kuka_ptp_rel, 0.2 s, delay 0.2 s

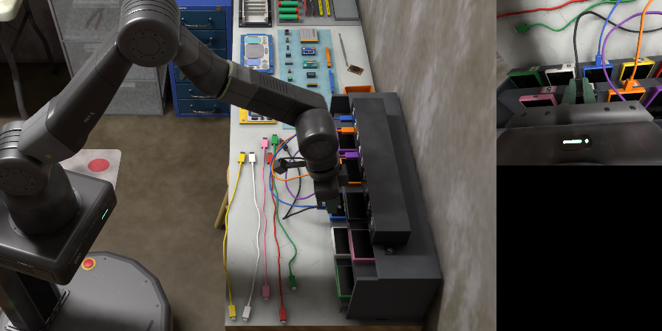R joints -22 50 68 -1 48 4, 685 178 125, 22 7 -97, -32 95 0, 12. Torso joints 485. Camera 757 -610 1158, -21 62 -76, 95 32 0

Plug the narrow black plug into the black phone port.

PTP_REL {A1 0.08, A2 0.36, A3 -0.72, A4 0.03, A5 0.36, A6 -0.10}
GRIP(0.0)
